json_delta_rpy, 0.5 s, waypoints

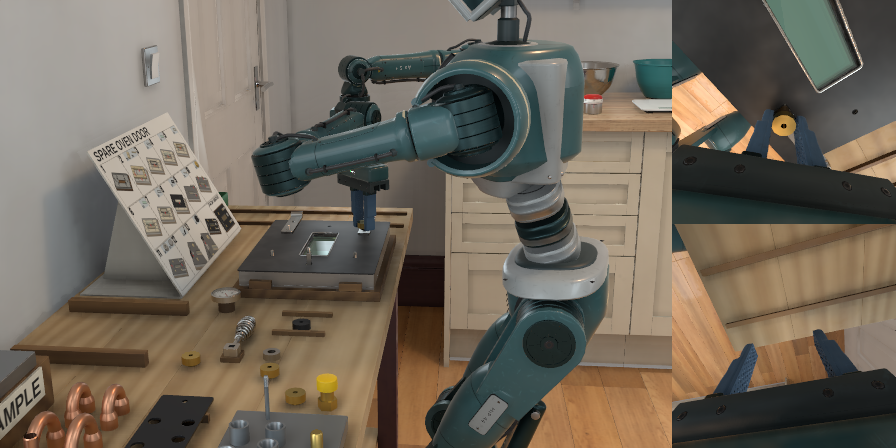R 426 -332 127, 1 0 -100, 98 20 1, 70. L 307 -32 72, -1 0 -100, 81 -59 -1, 27. Base. Camera -225 1559 558, 33 -90 -28, -94 -34 -2

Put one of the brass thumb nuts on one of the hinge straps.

{"right": {"rotation": {"roll": -0.1, "pitch": 0.1, "yaw": 0.0}}, "left": {"position": {"x": 0.3, "y": 0.2, "z": 0.3}, "rotation": {"roll": -0.1, "pitch": 0.0, "yaw": 0.2}, "grip": 0.38}}
